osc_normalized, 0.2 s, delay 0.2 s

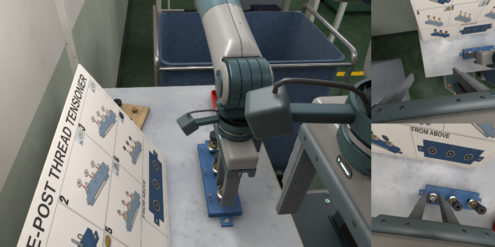R 525 163 48, 0 -1 -100, 0 -100 1, 40. L 505 404 245, 0 0 -100, 0 -100 0, 128. Base. Camera 656 531 555, -9 -75 -66, -99 10 2

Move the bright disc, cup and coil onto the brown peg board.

[0.003, -0.007, 0.031, 0.000, 0.000, 0.000, 1.00, 0.000, 0.000, 0.000, 0.000, 0.000, 0.000, -1.00, 0.000, 0.000, 0.000]
